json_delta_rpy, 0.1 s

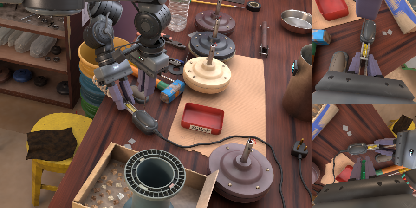R 492 77 114, 0 0 -100, -83 56 0, 13. L 431 103 22, 52 -37 -77, -58 -81 0, 25. Camera 642 -720 782, -11 74 -66, 97 23 9

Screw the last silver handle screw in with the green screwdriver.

{"right": {"position": {"x": 1.0, "y": -0.9, "z": 1.2}, "rotation": {"roll": 0.0, "pitch": 0.0, "yaw": 11.4}, "grip": 0.00}, "left": {"grip": 0.00}}
